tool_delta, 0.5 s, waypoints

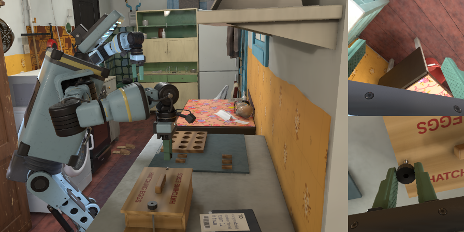R -33 405 1034, 0 100 -1, -16 -1 -99, 25. L -209 245 1829, 0 100 0, -42 0 91, 110. Base. Camera 540, -1 25 97, 100 3 0

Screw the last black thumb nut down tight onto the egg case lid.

R496498529500500500492 L500500500
